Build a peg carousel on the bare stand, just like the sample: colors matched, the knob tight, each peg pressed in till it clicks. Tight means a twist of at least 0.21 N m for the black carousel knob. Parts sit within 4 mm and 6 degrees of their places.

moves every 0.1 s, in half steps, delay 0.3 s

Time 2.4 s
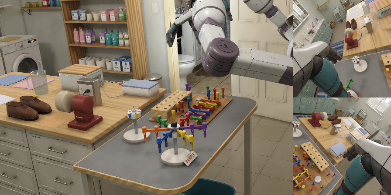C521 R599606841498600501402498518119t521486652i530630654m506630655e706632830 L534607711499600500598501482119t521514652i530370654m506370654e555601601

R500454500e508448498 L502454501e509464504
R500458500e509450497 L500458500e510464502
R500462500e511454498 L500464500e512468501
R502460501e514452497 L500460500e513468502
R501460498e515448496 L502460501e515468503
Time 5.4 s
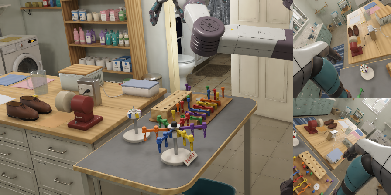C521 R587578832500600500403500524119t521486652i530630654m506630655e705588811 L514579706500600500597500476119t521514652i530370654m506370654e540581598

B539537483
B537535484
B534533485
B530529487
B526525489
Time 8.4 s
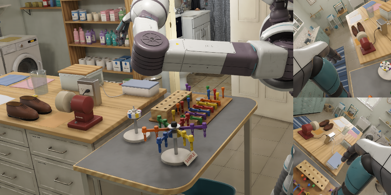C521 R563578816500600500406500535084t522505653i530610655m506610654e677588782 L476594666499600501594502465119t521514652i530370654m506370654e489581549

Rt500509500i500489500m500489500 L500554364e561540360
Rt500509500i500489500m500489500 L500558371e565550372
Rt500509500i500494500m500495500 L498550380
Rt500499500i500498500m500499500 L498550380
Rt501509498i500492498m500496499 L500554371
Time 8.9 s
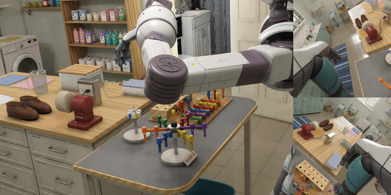C521 R563578817500600500406500535051t522521653i530593655m506593655e677588782 L476608632499600501594501465119t521514652i530370654m506370654e500592512

Rt500501500i500498500m500498500 L500556364
Ri500499500m500499500 L501556362
Rt500510498i500494499m500496499 L500556364
Rt500501500i500502500m500500501 L499556365
Rm500501500 L499556365
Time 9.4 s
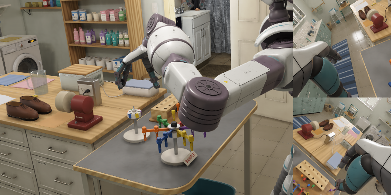C521 R563578817500600500406500535032t522531653i530582654m506585654e677588782 L476622599499600500594501465119t521514652i530370654m506370654e524601481

Ri500505501 L500556366
Rm500501500 L500556366e640472446
L500554364
L500556364
L500558364
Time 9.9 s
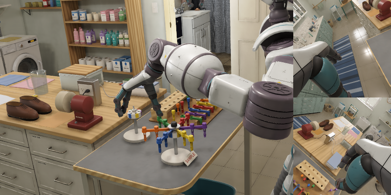C521 R563578817500600500406500535034t522531653i530585654m506585654e677588782 L476636565500600500594500465119t521514652i530370654m506370654e561597458

L499554368e591480488
L499550375e576486492
L499542400e554490496
L501532428
L500516461
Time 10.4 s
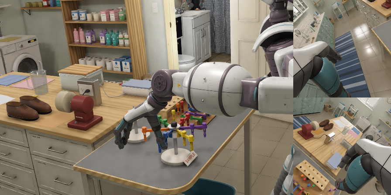C521 R563578817500600500406500535034t522531653i530585655m506586655e677588782 L476651530500600500593500464119t521514652i530370654m506370654e591590450

hold
L498500499
hold
hold
hold
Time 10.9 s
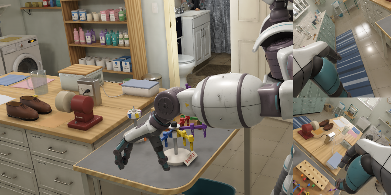C521 R563578816500600501406500535034t522531653i530585655m506586655e677587782 L476657514500600500594501465119t521514652i530370654m506370654e599588450

R498502499500498500500
R497508501501496498500
R496516502499494497500
R494522501499494497500
R493526500499492497500
R493530500501488496500
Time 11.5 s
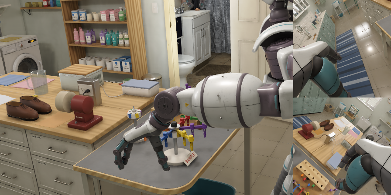C521 R563579817500600501406500534034t522531653i530585655m506586655e677587782 L476657514500600500594500465119t521514652i530370654m506370654e599588450

R493536500501486496500e502500497
R492542502501486496500e503498495
R492546502501484496500e502496497
R492554502499482494500e501500498
R493554500498480496500e504508498
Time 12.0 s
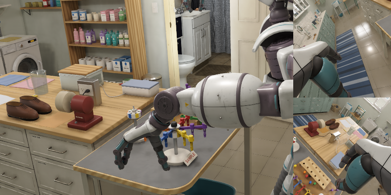C521 R561586817504600501403504526034t522531653i530585655m506586655e677588782 L476657514500600500594500465119t521514652i530370654m506370654e599588450

R493558500498480496500e504502498
R494566501498480496500e504506498
R496570502499478497500e504504498
R496572502499478497500e503506499
R499574502499478497500e501504498
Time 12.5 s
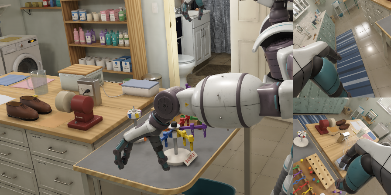C521 R559599817508600502401508510034t522531653i530585655m506586655e678588782 L476657514500600500594500465119t521514652i530370654m506370654e599588450

R502580501497478498500e500506500
R503580499496478499500
R507580500497478501500
R510584500497480501500e507504497
R512584501497480501500e506510499
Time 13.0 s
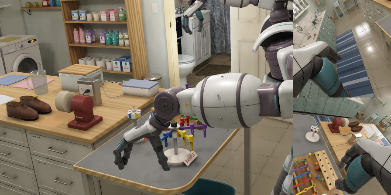C521 R559618817511599502401511491034t522531653i530585655m506586655e679589782 L476658514500600500594500465119t521514652i530370654m506370654e599588450

R513586499497480501500e504514498
R514586500496482502500e509508497
R517588500496484502500e507510497
R520576502498486503500e509504497
R524586497498486503500e509508497
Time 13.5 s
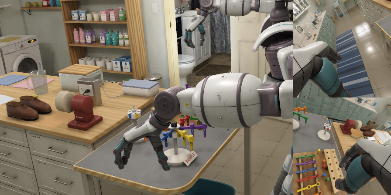C521 R562639818510599502405510472034t522531653i530585655m506586655e681590781 L476657514499600500594501465119t521514652i530370654m506370654e599588450

R522582496498486506500e509508497
R524574497499488504500e509506497
R525580495498488503500e507510497
R526570498498490503500e509510497
R526566498499492504500e509508497
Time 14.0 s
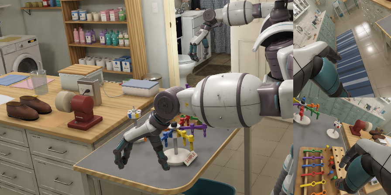C521 R567661818507600501409506460034t522531653i530585655m506586655e683592781 L476657514499600500594501465119t521514652i530370654m506370654e599588450

R527560497499492504500e509508497
R529570493499492502500e503512499
R524550497499494504500e507502497
R524548497501496503500e507502497
R523550494501496503500e507506497
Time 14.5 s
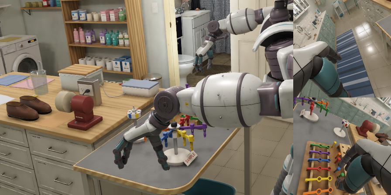C521 R574680816504600499412503452034t522531653i530585655m506586655e685595780 L476658514500600500594500465119t521514652i530370654m506370654e599588450

R518534498501496503500e507504497
R517532497e503506499
R514530497502498501500e503506499
R511524498502498501500
R511522498
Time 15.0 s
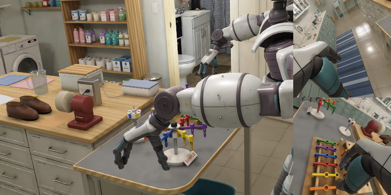C521 R579692816501600500415500448034t522531653i530585655m506586655e687596779 L476657514499600500594501465119t521514652i530370654m506370654e599588450

R506508499
R503504499
hold
R500500500
hold
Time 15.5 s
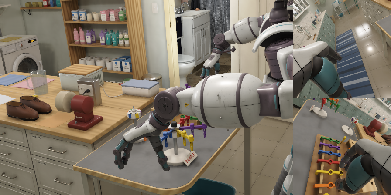C521 R582697815500600500415500447034t522531653i530585655m506586655e687597779 L476657514500600500594500465119t521514652i530370654m506370654e599588450

hold
R491506484499496502500
R482514466499492502500
R467528438500486500500
R454536415500482500500
R444542398500480500500
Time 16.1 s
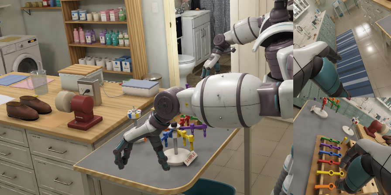C521 R581698813500600500416500445034t522531653i530585655m506586655e687597779 L476657514500600500594500465119t521514652i530370654m506370654e599588450

R443544392500478500500
R443544392500478500500
R443544392500478500500
R443544392499478502500
R444546391499478502500
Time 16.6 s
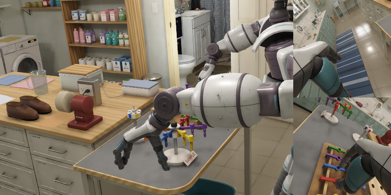C521 R569708790500600500427500432034t522530653i530585655m506586655e681602782 L476657514500600500594500465119t521514652i530370654m506370654e599588450

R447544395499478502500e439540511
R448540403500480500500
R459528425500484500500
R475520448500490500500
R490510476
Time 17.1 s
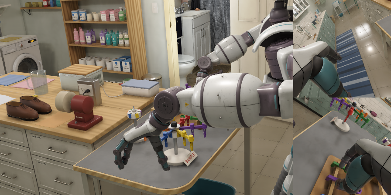C521 R555720763500600500441500419034t522530653i530585655m506586655e667612785 L476657514500600500594500465119t521514652i530370654m506370654e599588450

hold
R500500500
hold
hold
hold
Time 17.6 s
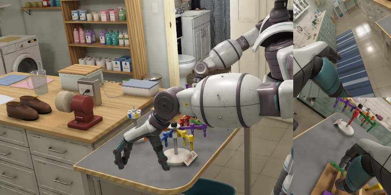C521 R550723754500600500446500416034t522530653i530585655m506586655e659617786 L476657514500600500594500465119t521514652i530370654m506370654e599588450

R506498512
R517498524
R526498543
R532500552
R529502549
